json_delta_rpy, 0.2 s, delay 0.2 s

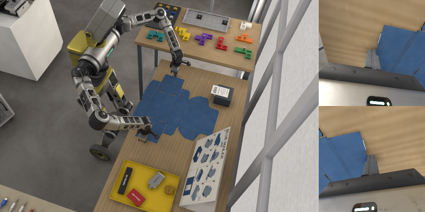R 441 -264 12, 0 0 -100, 1 -100 0, 0. L 437 314 12, 0 0 -100, 1 -100 0, 0. Base. Camera 783 -1021 1579, -19 54 -82, 93 36 3

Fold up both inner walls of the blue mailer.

{"right": {"position": {"x": 0.0, "y": 2.5, "z": 10.0}}, "left": {"position": {"x": 0.3, "y": -2.4, "z": 9.4}}}
